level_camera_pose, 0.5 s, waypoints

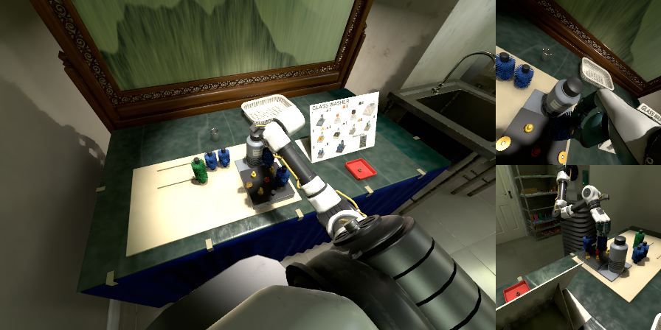R 93 521 549, 0 100 0, -15 0 99, 13, tips 15 31 124, 24 60 125, 6 60 125, -10 43 56, -22 41 51. Base. Head -32 49. Camera 745, 0 76 65, 100 0 0
R523630387500600500485500599013t500500500i500500500m500500500r500500500l500500500 B500500500 E500500

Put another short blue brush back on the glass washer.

R530632387500600500485500599001t502519493i498489496m500490496r500499500
